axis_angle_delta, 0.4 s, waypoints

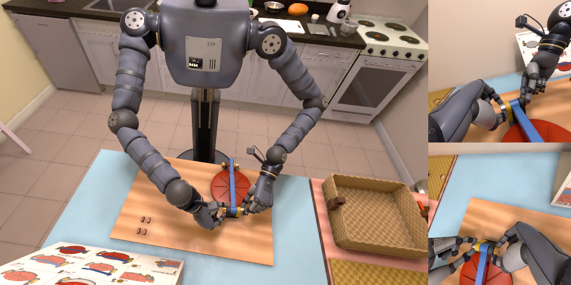R 539 111 70, -55 63 -55, 73 3 -69, 8, tips 16 30 125, 16 62 125, 7 44 65, -10 40 58, -21 40 53. L 530 182 74, 33 -49 -81, -93 -3 -36, 6, tips 15 -32 124, 16 -62 125, 7 -44 63, -10 -41 57, -21 -41 51. Camera 811 55 770, -64 1 -77, -5 100 5

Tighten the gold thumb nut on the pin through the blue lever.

right position: -0.1 -0.1 -0.1; rotation: 0.02 -1.00 -0.01 19.6; gripper: 1.4; thumb: 0.0 -0.3 0.0; index: -0.1 0.4 0.0; middle: 0.0 0.0 0.2; ring: 0.0 -0.1 0.1; little: 0.0 -0.1 0.1
left position: 0.4 0.0 -0.2; rotation: -0.04 1.00 0.02 19.7; gripper: 1.0; thumb: 0.0 0.3 0.0; index: 0.0 -0.2 0.0; middle: 0.0 0.0 0.0; ring: 0.1 0.1 0.0; little: 0.0 0.1 0.1
